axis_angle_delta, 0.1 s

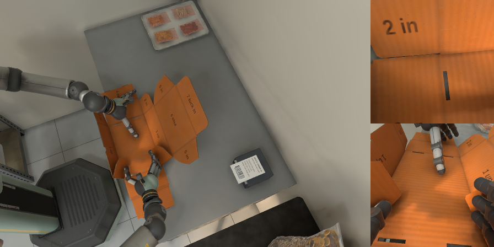R 487 -98 805, 3 94 -35, 98 4 19, 99, tips 0 -60 145, 23 58 146, 0 57 146, -23 57 147. L 539 131 766, 54 -5 -84, -19 -98 -6, 126, tips 0 103 124, 23 -102 129, 0 -102 129, -23 -103 128. Base. Camera 546 -430 1929, 14 35 -93, 92 -39 0

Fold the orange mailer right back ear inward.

right position: 0.0 -2.6 0.0; rotation: 0.39 0.92 0.04 0.4; gripper: 9.5; thumb: 0.0 0.2 0.0; index: 0.0 -0.3 0.0; middle: 0.0 -0.2 0.0; ring: 0.0 -0.3 0.0
left position: -0.4 0.0 -2.1; rotation: 0.76 -0.07 -0.65 3.2; thumb: 0.0 -1.4 1.1; index: 0.0 0.0 0.0; middle: 0.0 0.0 0.0; ring: 0.0 1.4 1.0
